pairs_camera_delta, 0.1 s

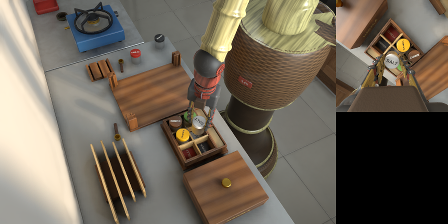R 109 29 959, 0 58 81, -93 -29 21, 46. Base. Camera 917, 0 -58 -82

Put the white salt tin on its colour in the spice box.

position x=-1 y=+3 z=+4 rotation rx=+0.0 ry=-0.1 rz=+0.0 grip=-8 | base forward=+0 left=+0 turn_left=+0.0
